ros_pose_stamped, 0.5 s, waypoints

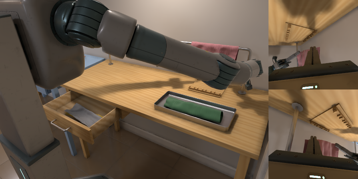R 831 -474 917, 72 51 -47, -57 82 1, 2. L 830 -253 926, 54 -70 -47, 79 61 -1, 2. Base. Camera -306 -688 1419, 68 55 -48, 59 -80 -8
right_pose: {position: {x: 0.8311, y: -0.4744, z: 0.9167}, orientation: {x: -0.254, y: 0.819, z: 0.158, w: 0.490}}
right_gripper: {position: 0.0020}
left_pose: {position: {x: 0.8304, y: -0.2528, z: 0.9259}, orientation: {x: 0.376, y: 0.771, z: -0.230, w: 0.460}}
left_gripper: {position: 0.0020}
base: {forward: 0.0000, left: 0.0000, turn_left: 0.000}

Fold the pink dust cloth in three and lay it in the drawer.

right_pose: {position: {x: 0.7753, y: -0.4608, z: 0.9807}, orientation: {x: -0.216, y: 0.877, z: 0.152, w: 0.401}}
right_gripper: {position: 0.0026}
left_pose: {position: {x: 0.7689, y: -0.2392, z: 0.9871}, orientation: {x: 0.323, y: 0.841, z: -0.215, w: 0.377}}
left_gripper: {position: 0.0035}
base: {forward: 0.0003, left: -0.0004, turn_left: 0.000}
